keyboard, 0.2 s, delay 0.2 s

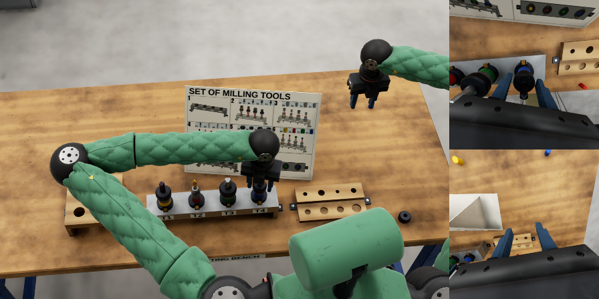R 416 1374 1132, 0 100 0, 99 0 13, 47. L 102 1479 903, 0 100 0, 97 0 -23, 49. Base. Camera 2426, 0 82 57, 100 0 0

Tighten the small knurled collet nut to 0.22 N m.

L> d1 f1 q24
